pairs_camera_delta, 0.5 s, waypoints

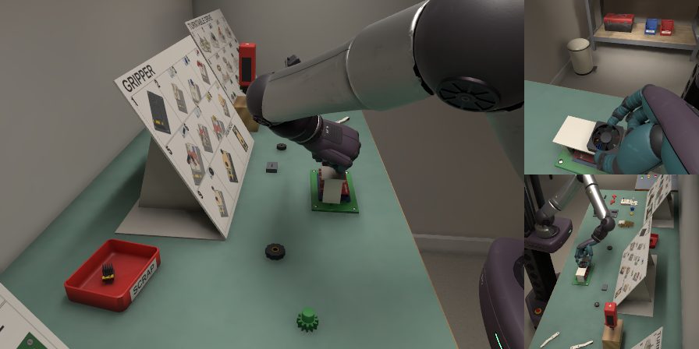R 139 -32 783, 5 41 91, 99 8 -9, 21, tips 15 22 124, 16 71 125, 7 45 63, -10 43 56, -22 41 51. Base. Camera 1259, 1 -89 -46

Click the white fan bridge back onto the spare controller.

position x=-1 y=+4 z=+3 rotation rx=+0.4 ry=+0.1 rz=-0.2 grip=-15 thumb thumb_x=+1 thumb_y=+16 thumb_z=-3 index index_x=+1 index_y=-16 index_z=-3 middle middle_x=+0 middle_y=+0 middle_z=+0 ring ring_x=+0 ring_y=-1 ring_z=+1 little little_x=+1 little_y=-1 little_z=+1 | base forward=+0 left=+0 turn_left=+0.0
